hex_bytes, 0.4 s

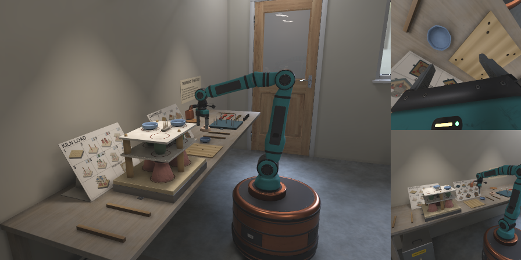R 35 507 1894, 0 100 0, 48 0 -88, 106. Base. Camera 648, -1 27 96, 100 3 0

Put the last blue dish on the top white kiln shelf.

99D65EA7B7E87F27C409A800800800
